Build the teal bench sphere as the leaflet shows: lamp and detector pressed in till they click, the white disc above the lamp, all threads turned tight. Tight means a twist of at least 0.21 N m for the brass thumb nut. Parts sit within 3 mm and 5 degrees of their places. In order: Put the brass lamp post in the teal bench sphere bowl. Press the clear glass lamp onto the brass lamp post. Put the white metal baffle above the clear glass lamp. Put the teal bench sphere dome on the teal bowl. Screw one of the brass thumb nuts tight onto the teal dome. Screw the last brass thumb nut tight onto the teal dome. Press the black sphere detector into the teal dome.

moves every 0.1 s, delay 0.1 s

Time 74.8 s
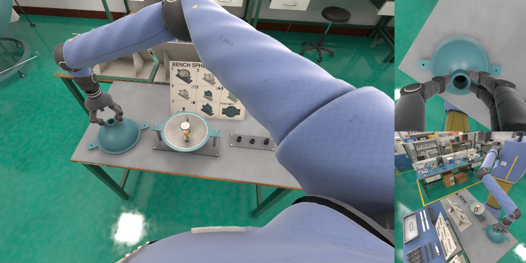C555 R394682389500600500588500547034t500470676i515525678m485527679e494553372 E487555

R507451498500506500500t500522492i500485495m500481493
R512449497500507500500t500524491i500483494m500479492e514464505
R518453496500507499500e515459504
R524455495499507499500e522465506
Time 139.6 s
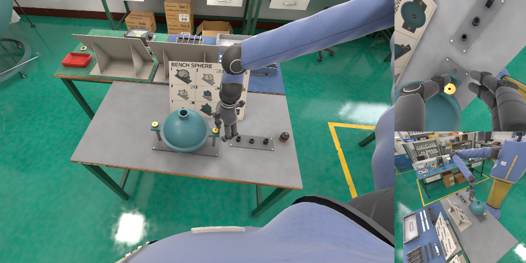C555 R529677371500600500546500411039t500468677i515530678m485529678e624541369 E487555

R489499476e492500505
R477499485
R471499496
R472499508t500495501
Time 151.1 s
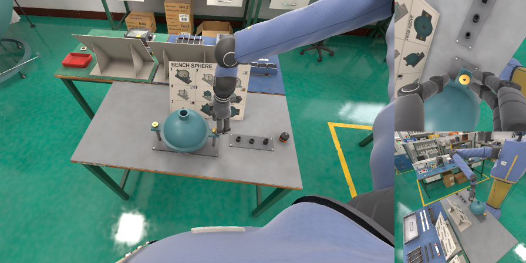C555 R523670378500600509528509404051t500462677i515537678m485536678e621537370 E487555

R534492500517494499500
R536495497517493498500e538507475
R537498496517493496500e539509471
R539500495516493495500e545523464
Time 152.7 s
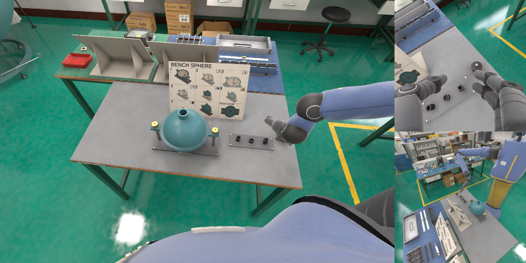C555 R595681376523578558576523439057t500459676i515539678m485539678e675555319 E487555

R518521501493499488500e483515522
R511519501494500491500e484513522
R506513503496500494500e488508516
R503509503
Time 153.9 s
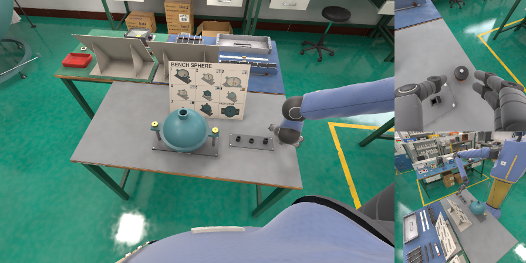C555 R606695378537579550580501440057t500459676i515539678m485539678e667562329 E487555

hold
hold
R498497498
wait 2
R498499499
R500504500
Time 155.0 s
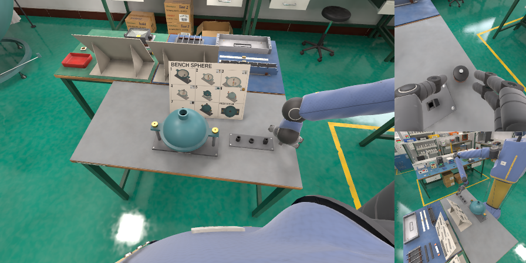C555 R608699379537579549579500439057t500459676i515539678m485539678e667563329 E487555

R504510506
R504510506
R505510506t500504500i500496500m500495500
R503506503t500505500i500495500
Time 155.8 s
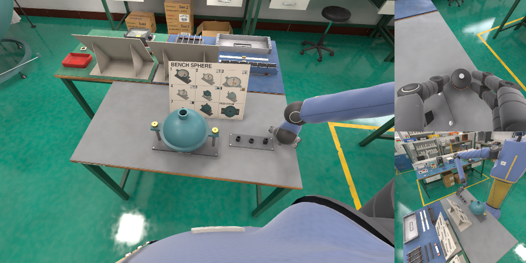C555 R611706384538579548579499439044t500466677i515533678m485532678e667565329 E487555

Rt500505500i500495500m500494500
Rt500505500i500495500m500494500
Rt500500501i500499500m500500499
Rt500507498i500495499m500494498
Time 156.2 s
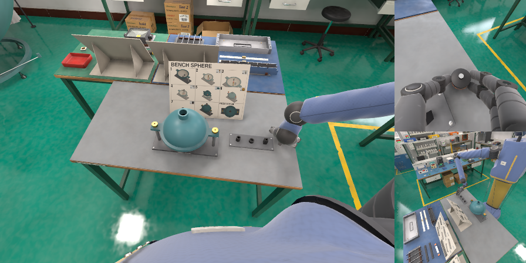C555 R611706383538579548579499439036t500470677i515529678m485527679e667565329 E487555

Rt500514495i500490497m500489496
Rt500520492i500485495m500484495
Rt500519493
Ri500485495m500484495
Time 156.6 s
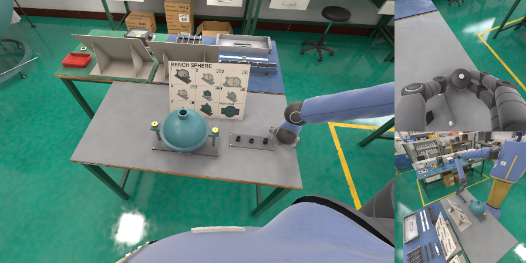C555 R611706384538579548579499439033t500472676i515528678m485527678e667565329 E487555

hold
R499495499
R499484499i500485496e505492495
R498471501500499500500e509487490
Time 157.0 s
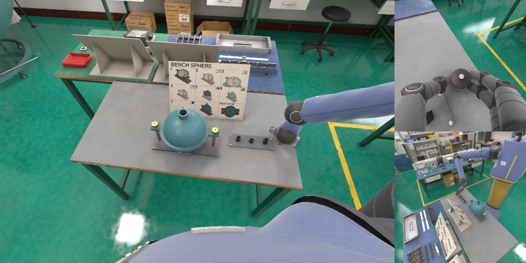C555 R611705383538579548579499439032t500472676i515528678m485526678e667565328 E487555

R495458503500497501500e513482483
R493449504499495500500e516481482
R489445505499494500500e512482484
R485446506499495500500e506482493
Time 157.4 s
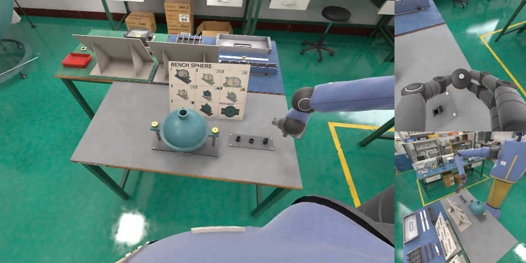C555 R609687386534580550583500444032t500472676i515528678m485526678e672558323 E487555

R480448506499495500500
R474449506500495499500
R470453505500495499500
R467456504499495499500
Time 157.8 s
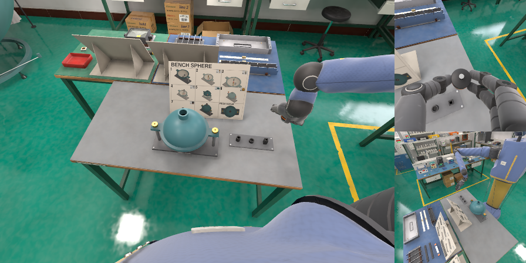C555 R599665388529580552587500451032t500472676i515528678m485526678e673552323 E487555

R469465502499496499500e485484522
R472472501500497500500e483477523
R473477501500497500500e482471522
R468472501500496500500e474462528
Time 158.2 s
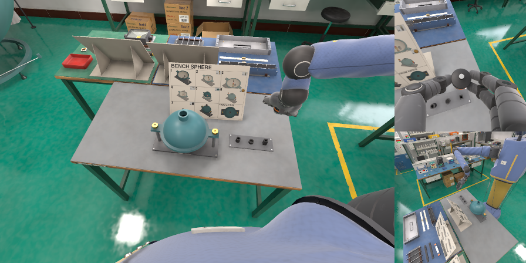C555 R588654390525581553590500457032t500472676i515528678m485526678e666545332 E487555

R460465501500495500500e467453532
R455470500499495499500e461458535
R452473499499495499500e457460534
R450475499499495500500e454463531
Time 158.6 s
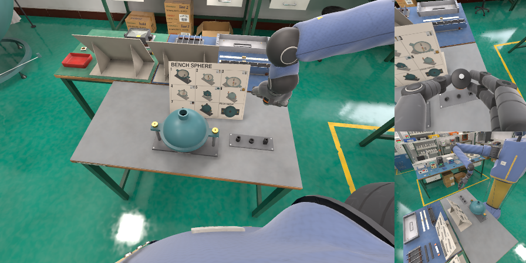C555 R571640390521581555593500464032t500472676i515528678m485526678e651527347 E487555

R449477498500495500500e453468529
R448479497500494500500e452471526
R447482497500494500500e451477524
R446484496500494500500e450480522
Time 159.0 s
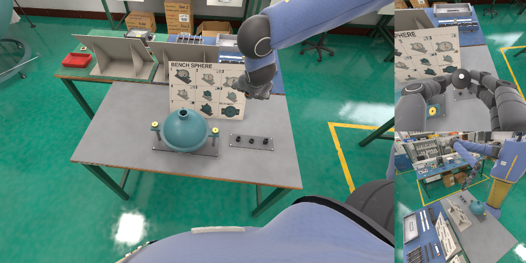C555 R549631390517581557596500471032t500472676i515528678m485526678e628510361 E487555

R445487495500494500500e450483520
R445490495500494500500e449487518
R445492495500494500500e449491516
R446495494501495500500e450493515
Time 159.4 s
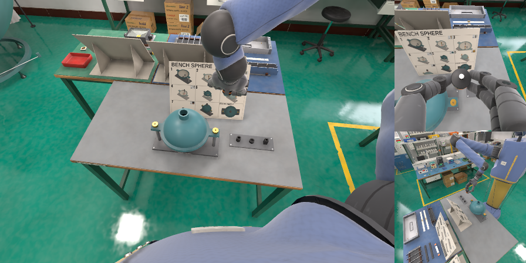C555 R526627389512580558598500480032t500472676i515528678m485526678e602501371 E487555

R447498492501495501500e450497512
R446500490501494500500e450499512
R446503489501494500500e446501510
R450508488501494500500e444495505
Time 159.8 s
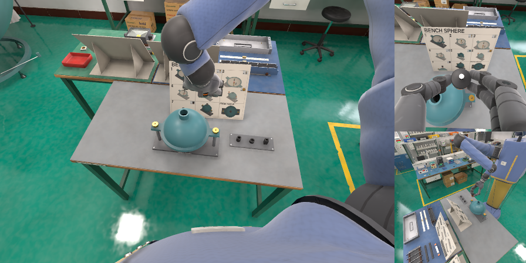C555 R503627385508580560599500488032t500472676i515528678m485526678e576498376 E487555

R457512486501495500500e445492501
R468513485501496500500e454494499
R480515485500497501500e463494496
R490515488500497501500e474495496
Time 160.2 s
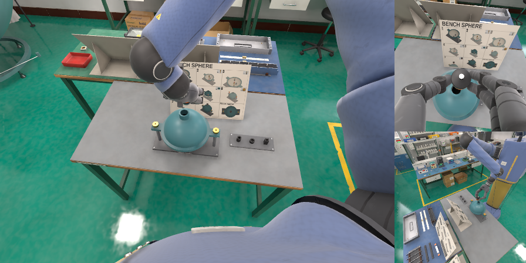C555 R487633380504579561600500494032t500472676i515528678m485526678e550495377 E487555

R497512493e484497497
R499509497e490497497
R500505499e494494496
R499502499e497496497
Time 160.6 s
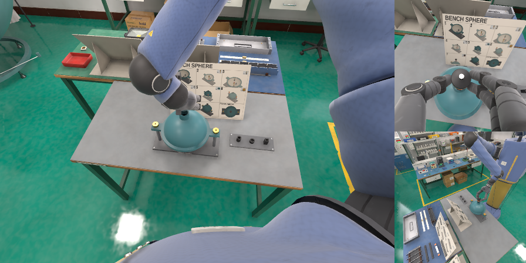C555 R485638378502579562600501496032t500472676i515528678m485526678e539492375 E487555

hold
R499499498
hold
hold
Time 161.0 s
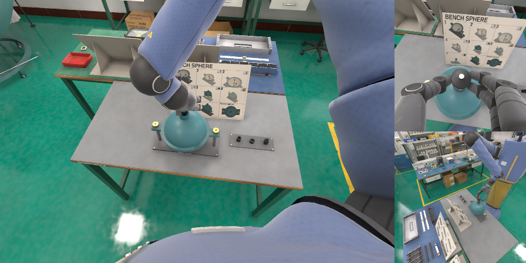C555 R485639378502579561600501496032t500472676i515528678m485526678e537490374 E487555

hold
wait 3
R500499499
hold
hold
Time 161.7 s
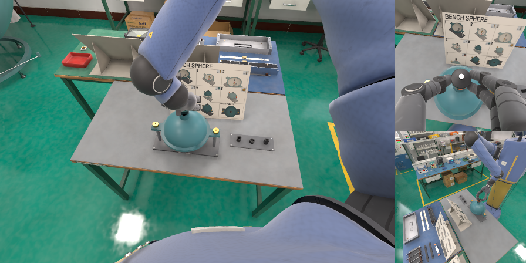C555 R485639378502579561600501496032t500472676i515528678m485526678e538490374 E487555

hold
R498501498500500499500
R498503497
R498505496500500499500
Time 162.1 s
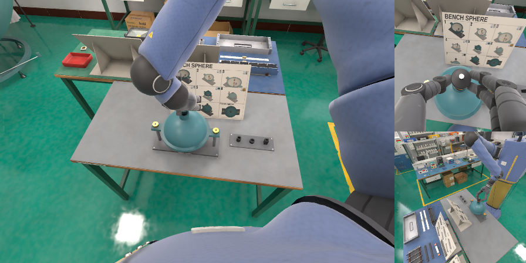C555 R485640378502579561600500496032t500472676i515528678m485526678e537491374 E487555

R499505496500500499500
R499505497
R499506498
R499506498
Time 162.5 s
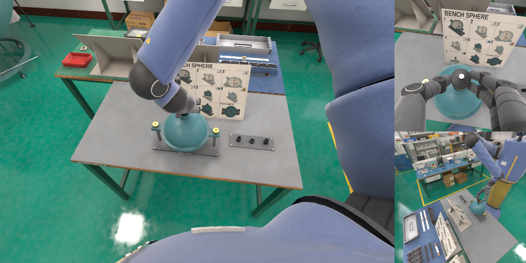C555 R485642378503579561600499496032t500472676i515528678m485526678e535493375 E487555

R499506499
R500505499
R500505499
hold
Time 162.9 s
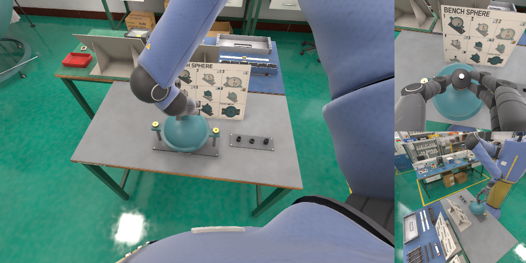C555 R485645378503579561600499496032t500472676i515528678m485526678e534496376 E487555

R499501499
hold
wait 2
R499501499t500522492i500482494m500482495
R499503499t500523492i500481494
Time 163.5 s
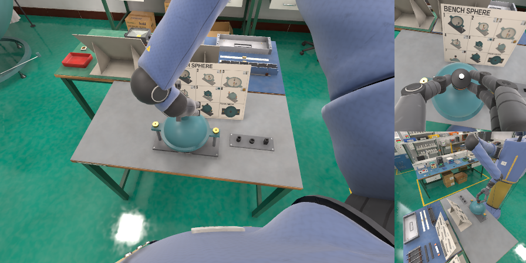C555 R485646378503579561600499496032t500472676i515528678m485526678e533497376 E487555

R500504499i500481493
R500505499
R499506499
R499507499t500523491i500482495m500481494
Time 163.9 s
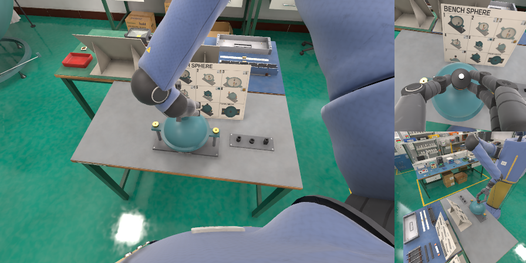C555 R485647378503579561600499496032t500472676i515527677m485526678e533498377 E487555

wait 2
R500504499
R500501499
R500498499
R500496499
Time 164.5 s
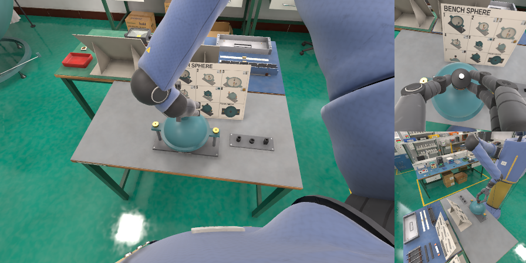C555 R485647378503579561600499496032t500472676i515527678m485526678e533498377 E487555

R499496499
R499496499
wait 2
R499497499
R500498499
hold
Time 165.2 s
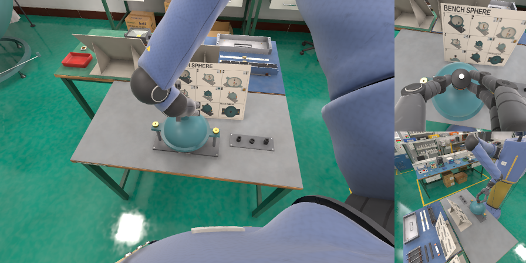C555 R485647377503579561600499496032t500472676i515527678m485526678e534497376 E487555

hold
R499499499t500512496i500491497m500490497
Rt500500499i500499500m500499500e500499499
Rt500498500i500501500m500501500
Rt500498500i500503500m500503500
Rt500497500i500504500m500504500
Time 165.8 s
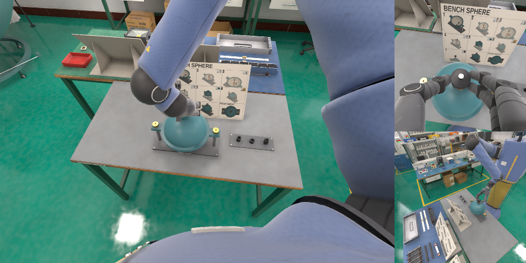C555 R485646378503579561600499496035t500469676i515528678m485527678e532496376 E487555

Rt500495500i500506500m500507500
Rt500495501m500507500
Rm500505500
Rm500502500
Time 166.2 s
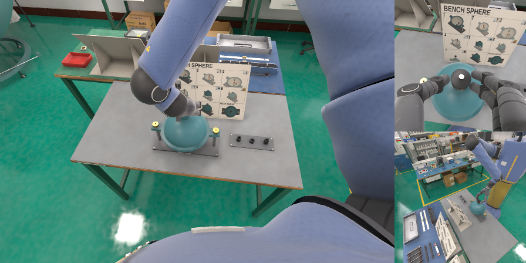C555 R485646378503579561600499496046t500465676i515534678m485533678e533496376 E487555

hold
hold
hold
R500487499
R500476498
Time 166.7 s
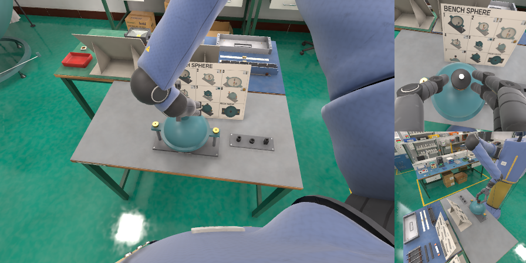C555 R485646378503579561600499496049t500463677i515535678m485535678e532496376 E487555

R500469498
R502469498
R513469500
R528472501
